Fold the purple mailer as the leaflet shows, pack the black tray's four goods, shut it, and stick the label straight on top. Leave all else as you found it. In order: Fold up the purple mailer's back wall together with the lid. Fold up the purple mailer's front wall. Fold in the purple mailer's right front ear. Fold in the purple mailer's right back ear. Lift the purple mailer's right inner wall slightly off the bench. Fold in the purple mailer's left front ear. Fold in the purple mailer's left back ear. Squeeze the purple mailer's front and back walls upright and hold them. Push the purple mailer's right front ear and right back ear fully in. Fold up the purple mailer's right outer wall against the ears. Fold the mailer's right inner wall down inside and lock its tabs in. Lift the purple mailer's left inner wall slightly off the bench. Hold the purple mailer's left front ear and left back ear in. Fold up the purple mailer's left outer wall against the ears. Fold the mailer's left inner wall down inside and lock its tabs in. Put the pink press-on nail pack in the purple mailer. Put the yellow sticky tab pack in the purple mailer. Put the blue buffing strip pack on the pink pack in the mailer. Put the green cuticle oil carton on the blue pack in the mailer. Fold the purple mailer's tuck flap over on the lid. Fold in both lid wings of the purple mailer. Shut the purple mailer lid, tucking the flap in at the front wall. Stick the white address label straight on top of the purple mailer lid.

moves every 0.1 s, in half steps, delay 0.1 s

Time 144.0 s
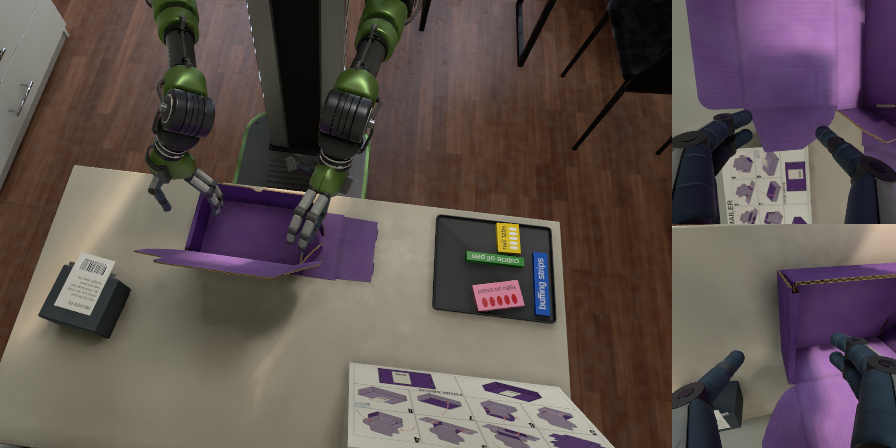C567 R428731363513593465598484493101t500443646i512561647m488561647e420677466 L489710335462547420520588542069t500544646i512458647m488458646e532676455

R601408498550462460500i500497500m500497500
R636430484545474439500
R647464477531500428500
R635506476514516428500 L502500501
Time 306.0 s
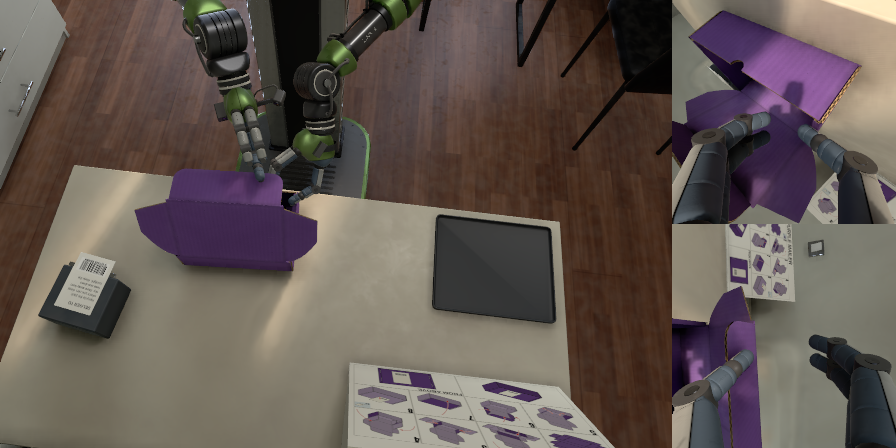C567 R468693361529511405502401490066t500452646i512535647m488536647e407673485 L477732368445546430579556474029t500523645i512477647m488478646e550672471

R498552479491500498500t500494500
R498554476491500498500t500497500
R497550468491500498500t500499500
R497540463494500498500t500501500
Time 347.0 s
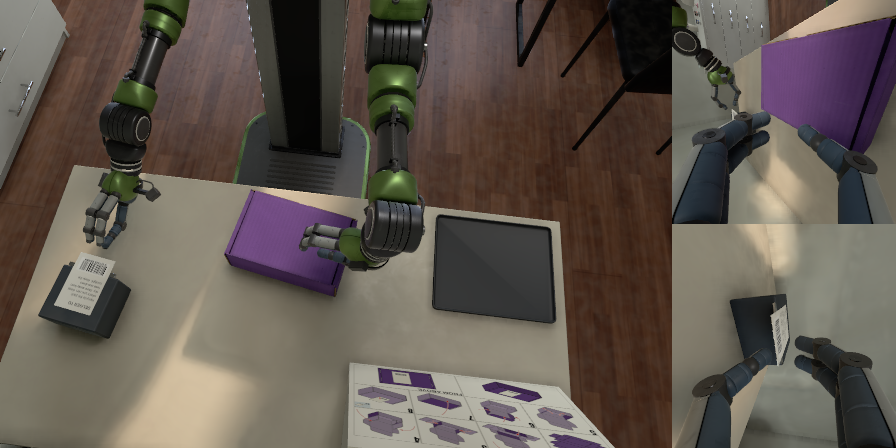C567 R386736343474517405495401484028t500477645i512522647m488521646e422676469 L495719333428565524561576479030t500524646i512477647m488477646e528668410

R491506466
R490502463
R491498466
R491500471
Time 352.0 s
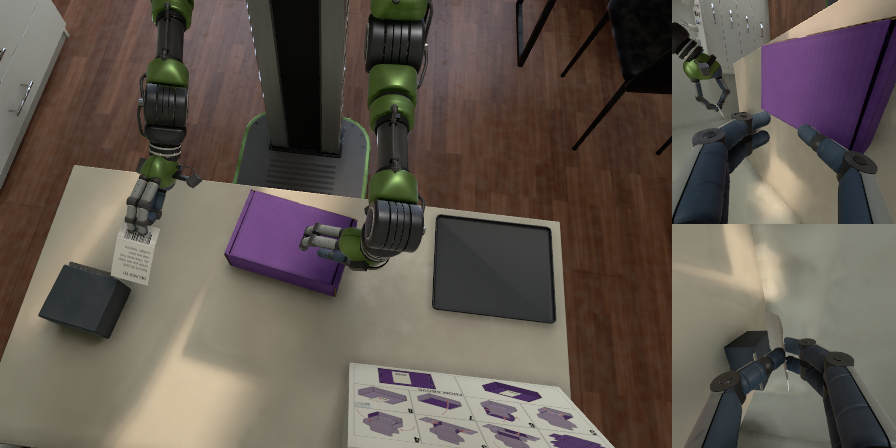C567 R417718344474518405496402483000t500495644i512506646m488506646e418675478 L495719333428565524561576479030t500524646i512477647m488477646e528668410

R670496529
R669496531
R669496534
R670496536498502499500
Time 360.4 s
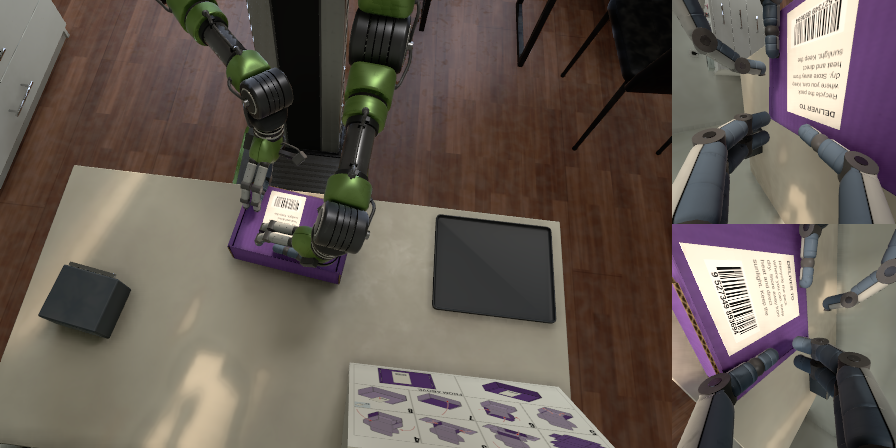C567 R462732364477564427480423439016t500485644i512518646m488518647e421677462 L472729340423559526555581480034t500528646i512477647m488477646e522668412

Rt500484504 L506482515t500527501
Rt500483504 L505486531500496500500t500522501
Rt500482504 L504496545501492498500t500515500
L501512548503492500500t500509500
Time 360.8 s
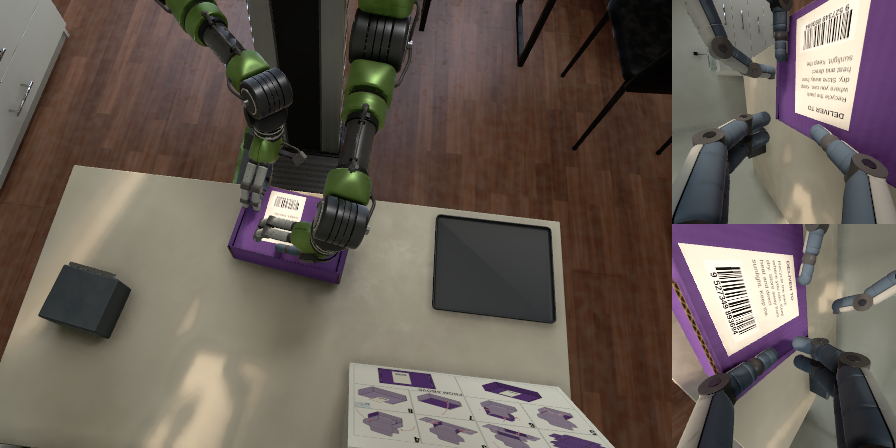C567 R462732364477564427481423439016t500484644i512518646m488518647e421677463 L472726342423559524556581481048t500542648i512477647m488477646e523670416

Rt500481504 L499526544t500503500
Rt500481504 L498534536504498501500t500499500
Rt500480505 L495536526t500497501
L494534525t500496501
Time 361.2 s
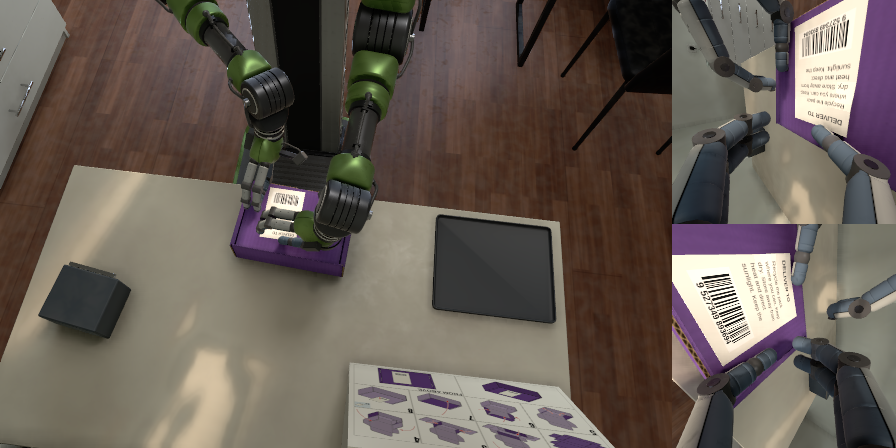C567 R463732364477564427481423439017t500484644i512518646m488518647e421677462 L473727345423560521557580480043t500537647i512477647m488477646e524672421

Rt500479505 Lt500497501
L491522518508504503500t500498501
Rt500479504 L497512500506506502500t500503501
Rt500478504 L502510491503508502500
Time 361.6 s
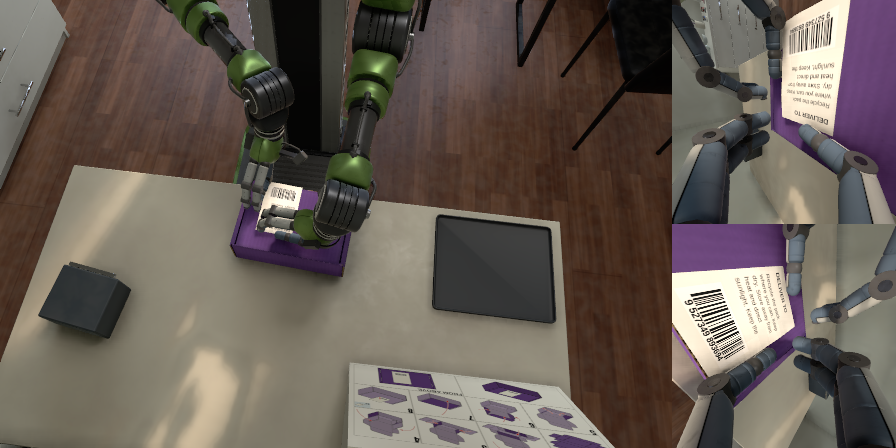C567 R463731364477564427481423439018t500483645i512518646m488518647e421677462 L472730347423560523557580481030t500524646i512477647m488477646e524672421

L504508488503508502500
Rt500478504 L504506488t500507502
Rt500477504 Lt500509502
hold
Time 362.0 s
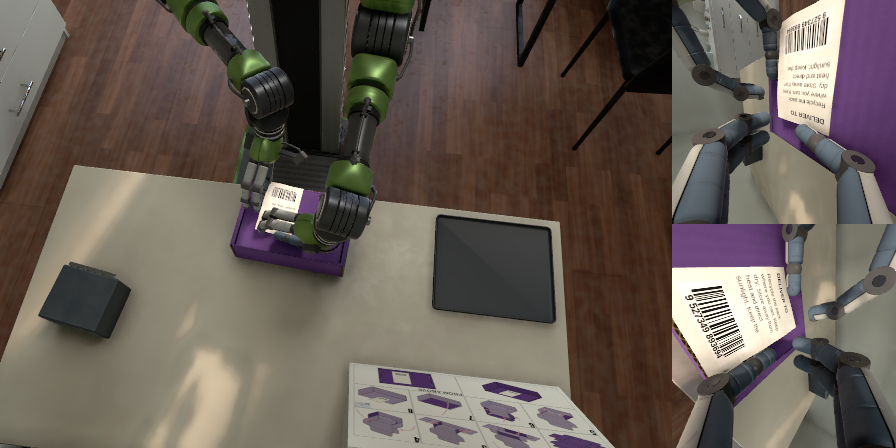C567 R463731363477564427480423439018t500483645i512518646m488518647e421677462 L473731346424559527555581480027t500521645i512477647m488477646e523671418

Lt500510502
Rt500476504
Lt500511502
hold
R497516500t500476504 Lt500512501
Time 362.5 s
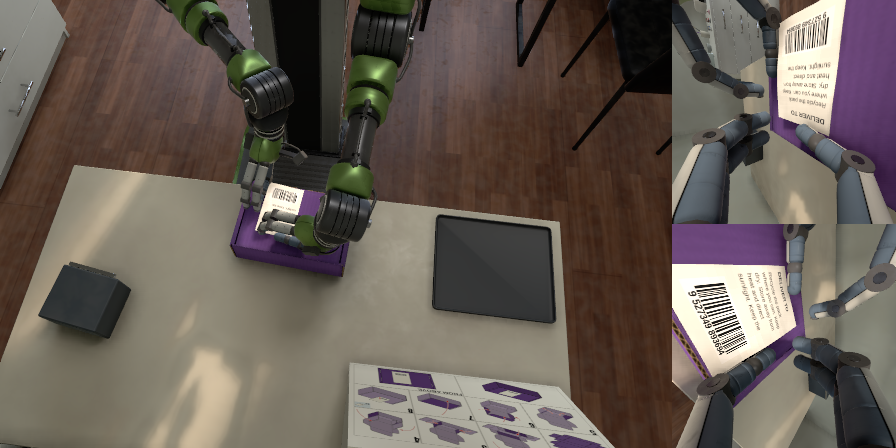C567 R463731363477564426480423439018t500482645i512518646m488518647e421677462 L473731346423558527555581480028t500522645i512477647m488477646e523671417

Rt500475504 L501504496
L499502492
L499500484t500512502
Rt500475504 L497498480t500512502
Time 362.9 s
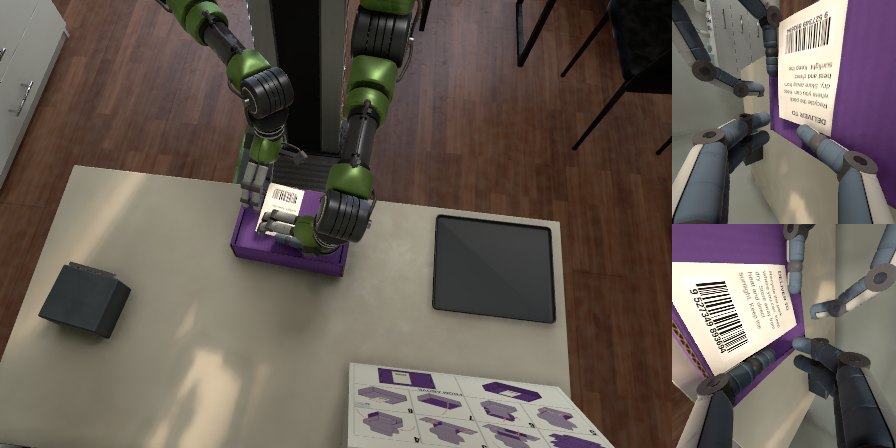C567 R463731363477564426480423439019t500482645i512518646m488518647e421677462 L473730345423558527555581480030t500524645i512477647m488477646e523670416

L496494475
Rt500474504 L495488476
L497480480
L501470486t500506501
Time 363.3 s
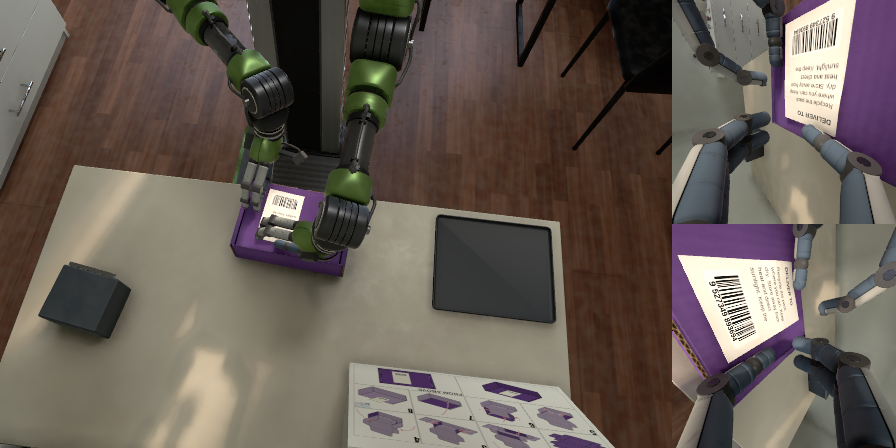C567 R463731363477564427480423439019t500482645i512518646m488518647e421677462 L472728342424558527555581481038t500532647i512477647m488477646e522669413

L502464491t500502501
Rt500474504 L503468492t500499500
Rt500473504 Lt500497500
Lt500496500
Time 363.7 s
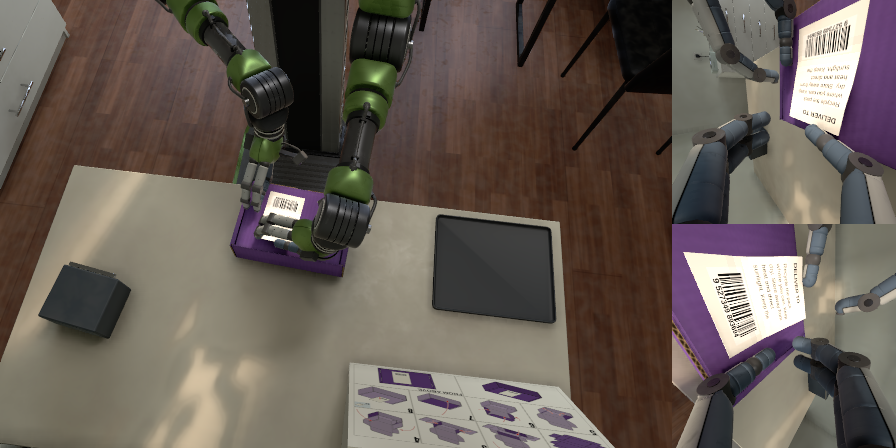C567 R463731363477564426480423439019t500482645i512518646m488518647e421677462 L472724341423558527555581481038t500532647i512477647m488477646e522669413

Lt500495499
Lt500495499
Lt500495499
Lt500496499
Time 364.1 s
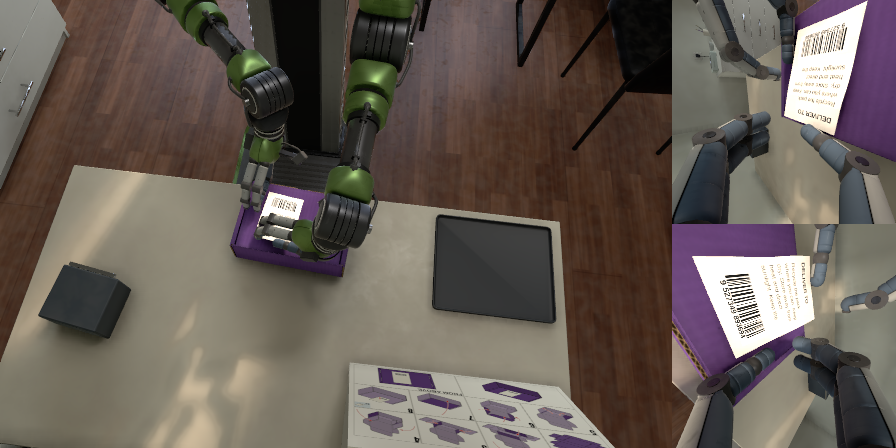C567 R463731363477564426480423439019t500481645i512518646m488518647e421677462 L472724341423558527555581480032t500526646i512477647m488477646e522669413

Lt500497499
hold
Rt500473503
hold
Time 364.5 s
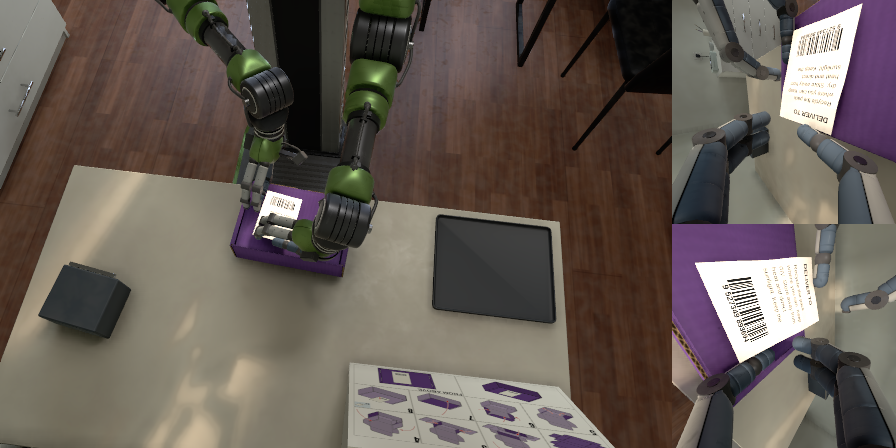C567 R463731363477564426480423439019t500481645i512518646m488518647e421677462 L472724341423558527555581480029t500523645i512477647m488477646e522669413

Rt500472503
L503500500500500497500
L506500499499500494500
L509502502498500493500
L512504501499500492500
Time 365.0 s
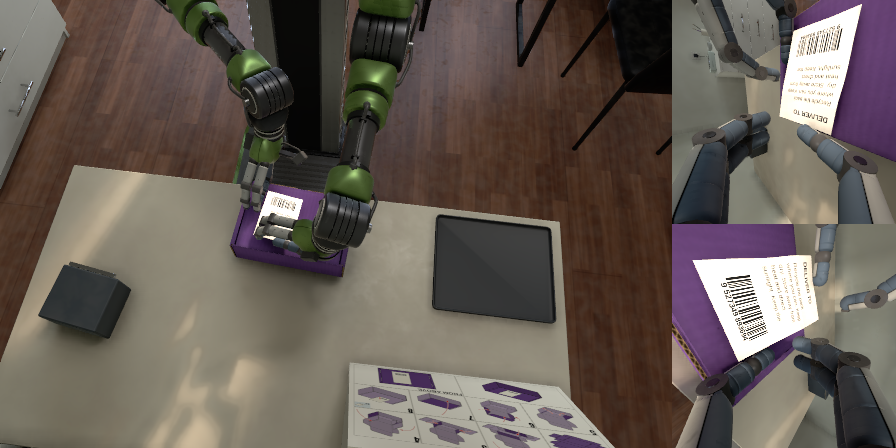C567 R463731363477564426480423439020t500481645i512518646m488518647e421677462 L473724341425561527557580480029t500523645i512477647m488477646e522669413

R498508503 L512504501499500492500t500501501
R495496504 L510504500499500492500
R495480504 L509506502498500493500
R494468508t500476503 L506512502498500493500
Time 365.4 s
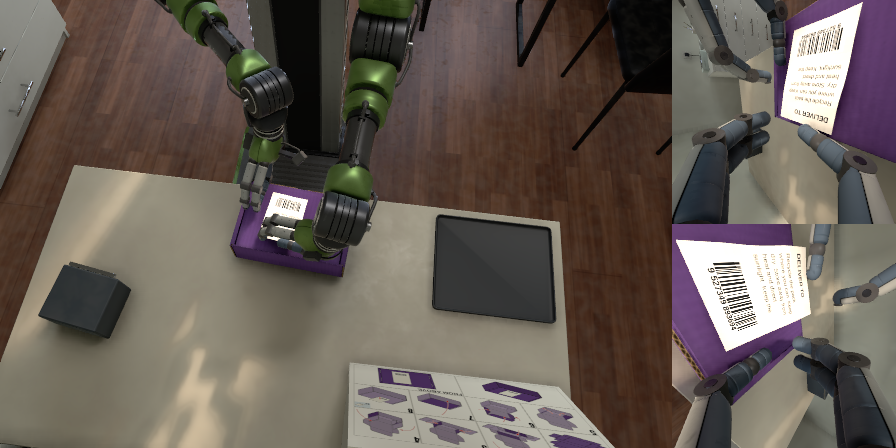C567 R462729362477564426480423439027t500474647i512518646m488518647e421677463 L475725340427564526560577479030t500524646i512477647m488477646e522669414

R501462508510492497500t500481502 L505516506498500493500
R514464505519482494500t500489501 L504518505498500493500
R536472499521480496500t500498500
R558480493t500515499 L500508503t500500499
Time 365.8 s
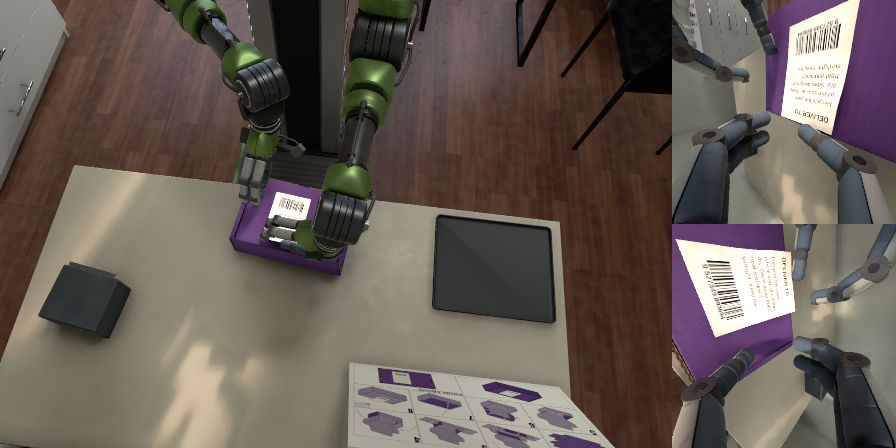C567 R465724363484570431484429432042t500458649i512518646m488518647e422677461 L476727341430566526563575478030t500524646i512477647m488477646e522670415

R569492491t500521497
R570500490503496500500t500519497
R559506491
R545508493t500505499
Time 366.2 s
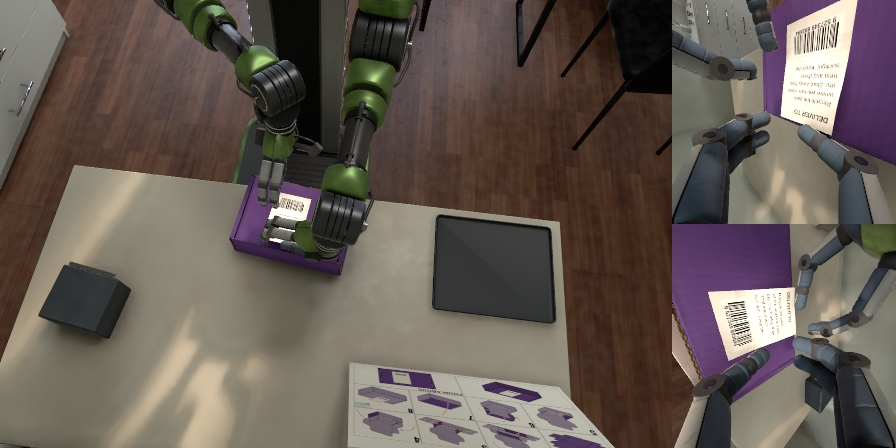C567 R476724361485572432486430430022t500479646i512518646m488518647e427676455 L476728341430566526563575478030t500524645i512477647m488477646e522670415

R527508497
hold
hold
hold
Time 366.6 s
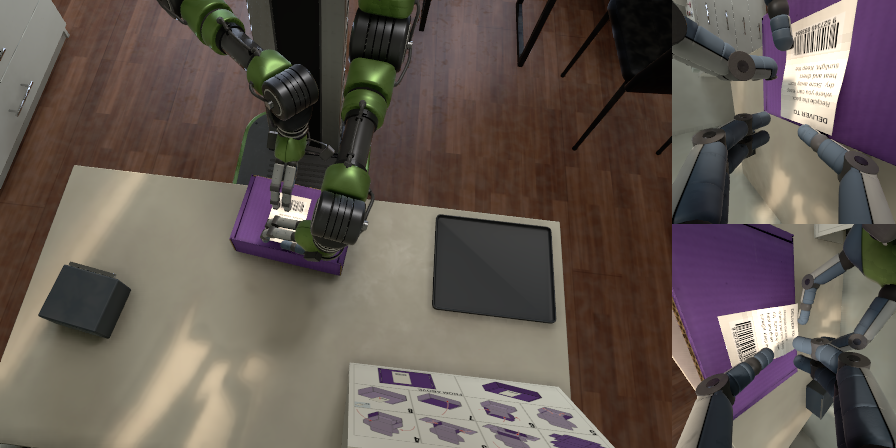C567 R478724361486572432486430430020t500480646i512518646m488518647e429676453 L476728341430567526563575478030t500524645i512477647m488477646e522670415

Lt500500501
hold
hold
L499500504
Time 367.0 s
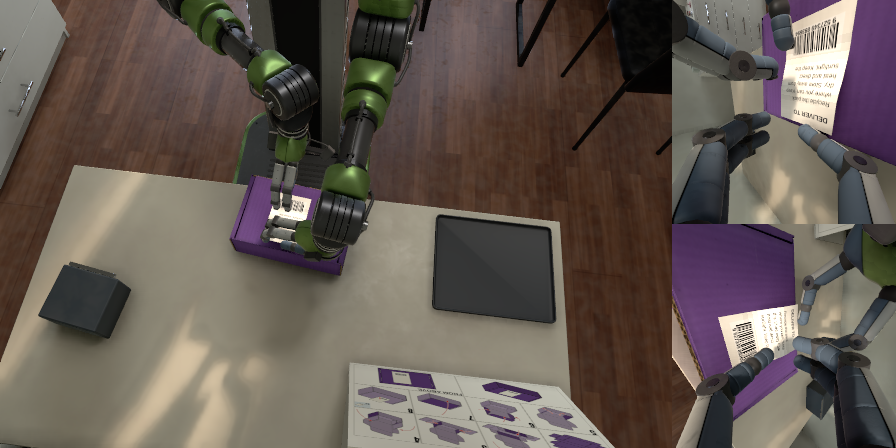C567 R478724361486572432486430430020t500480646i512518646m488518647e429676453 L476728341430567526563575478030t500524646i512477647m488477646e522670415

L498500509
R501502506500502500500 L497500510
R504508508501506498500 L498500513
R506514509 L497500510t500500499
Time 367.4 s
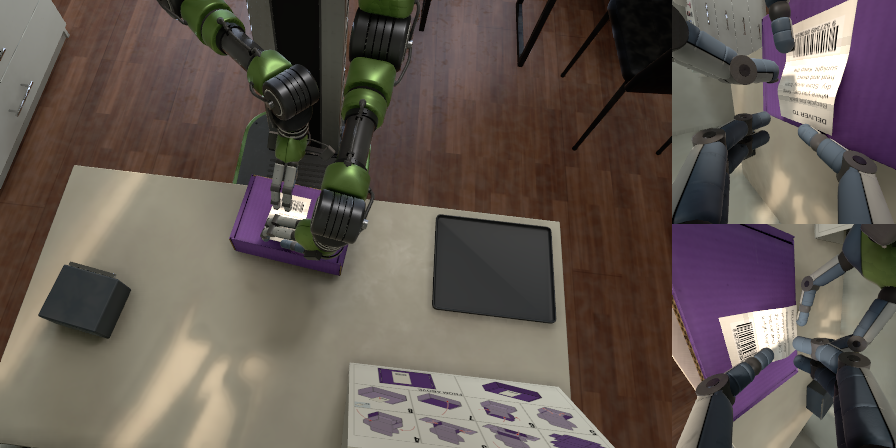C567 R478725361485572432485430430020t500480646i512518646m488518647e429676453 L476728342430567526563575478030t500524646i512477647m488477646e522670416

R505518506
R502522504
R500522503
R500524503
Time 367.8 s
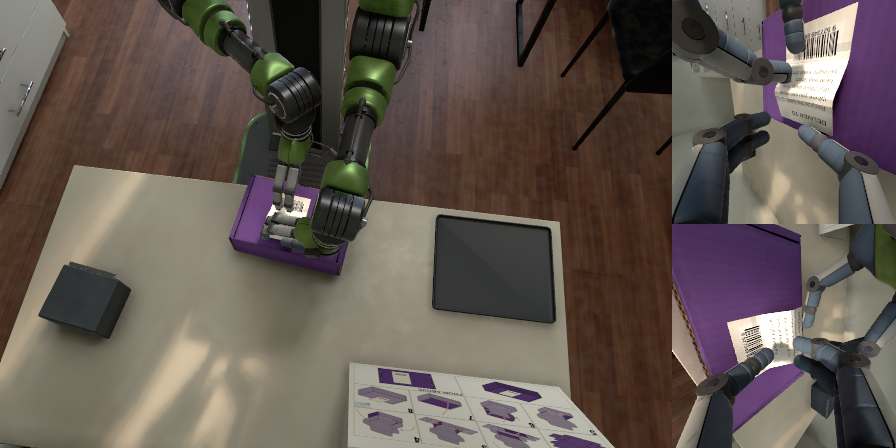C567 R479729362484572433483431430020t500480646i512518646m488518647e429676453 L475728343430567526563575478031t500524645i512477647m488477646e522670416

R500522503
R499522502
R499522502
R499520502t500499500
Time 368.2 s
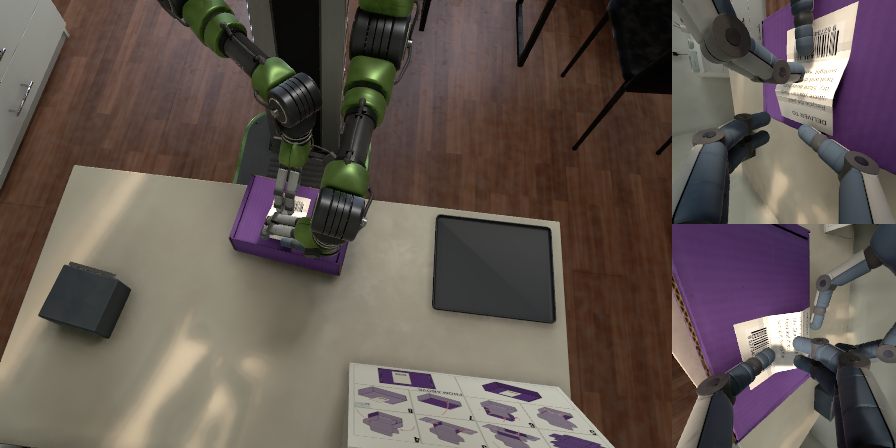C567 R479731362484572433483431430017t500484645i512518646m488518647e429676453 L475728343430567526563575478031t500524645i512477647m488477646e522670416

hold
Rt500493502
Rt500491503 Lt500499501
Rt500489504
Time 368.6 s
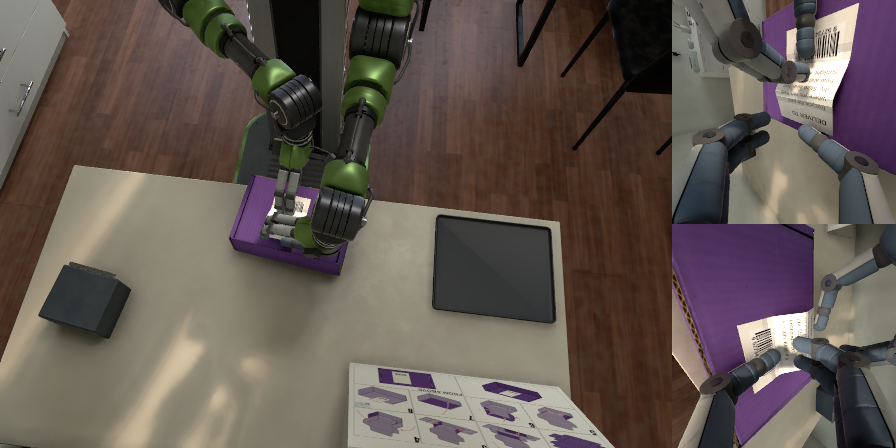C567 R479733362485572433483431430013t500488643i512518646m488518647e429676453 L475728343430567526563575478031t500525645i512477647m488477646e522670416

Rt500488504
Rt500486505
Rt500485505
Rt500484505 Lt500498499
Rt500483505
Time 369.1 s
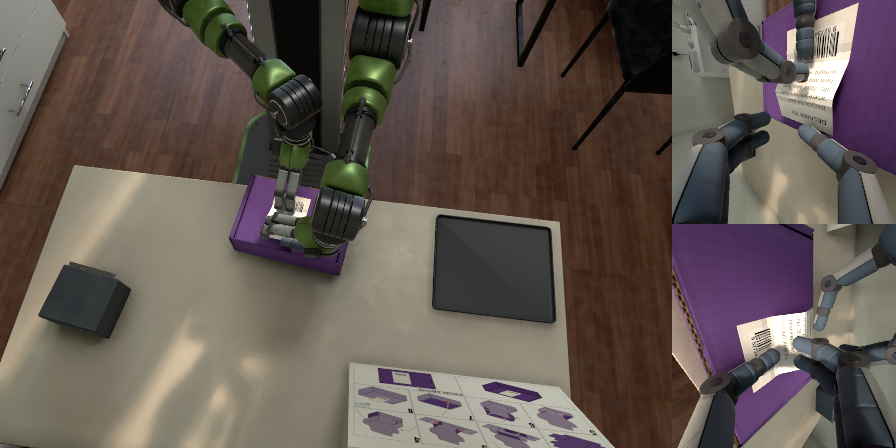C567 R479732362485572433483431430014t500487644i512518646m488518647e429676453 L475728343430567525563575478031t500525646i512477647m488477646e522670416

Rt500482505
Rt500481505 L498500496
Rt500480505 L499500492
Rt500479505 L500500487
